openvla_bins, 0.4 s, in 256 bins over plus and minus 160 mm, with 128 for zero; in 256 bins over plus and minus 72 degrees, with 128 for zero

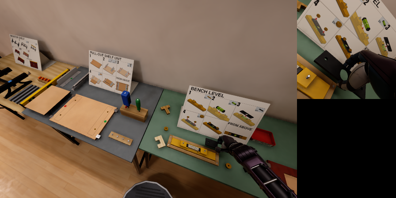R 394 258 656, 0 64 76, 37 -71 60, 35, tips 13 16 104, 20 63 105, 5 63 105, -8 34 48, -18 34 44. Base. Camera 1586, 0 -64 -77

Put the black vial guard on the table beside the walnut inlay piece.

190 152 150 128 128 128 63 127 128 128 128 128 128 128 128 128 127 129 127 128 129 127 128 128 128
